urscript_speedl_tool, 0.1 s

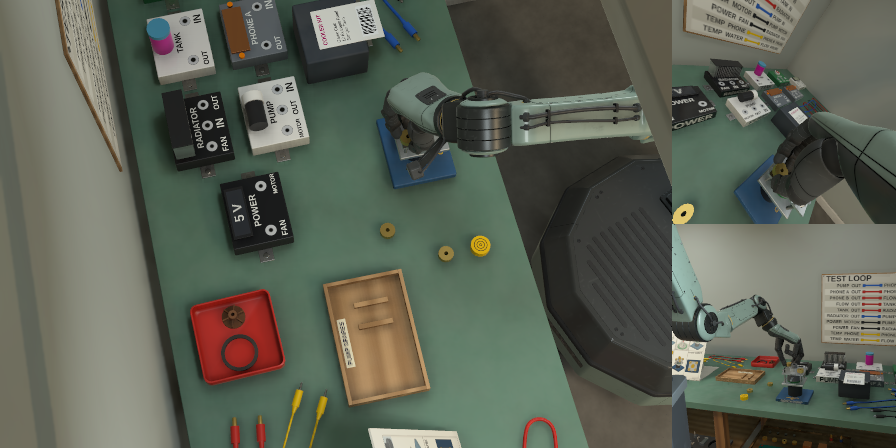R 127 1454 695, 0 100 0, -52 0 85, 14, tips 20 38 148, 31 72 150, 8 72 150, -13 52 68. Base. Camera 1591, 1 94 35, 100 -1 0

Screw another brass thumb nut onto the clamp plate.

speedl(in_tool([-0.008, 0.005, -0.007, -0.05, 0.05, 0.04]), a=5)
rq_move(255)
set_thumb([0.000, 0.000, 0.000])
set_index([0.000, 0.000, 0.000])
set_middle([0.000, 0.000, 0.000])
set_ring([0.000, 0.000, 0.000])
set_base([0.000, 0.000, 0.00])
